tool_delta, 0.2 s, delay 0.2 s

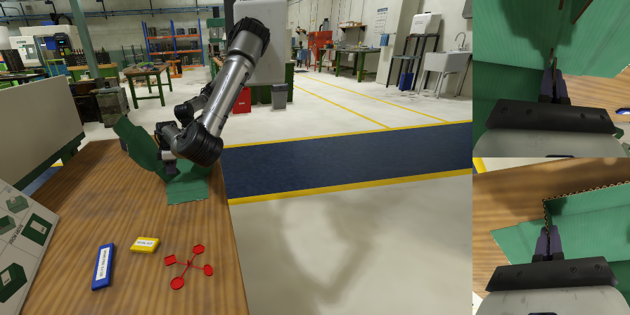R -228 462 1175, 21 98 4, 20 0 -98, 2. L -294 473 910, -7 100 -1, 21 0 -98, 3. Base. Camera 1332, -2 43 90, 100 6 0

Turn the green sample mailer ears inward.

R489502504499513502498 L512497508500507503497 B500500500
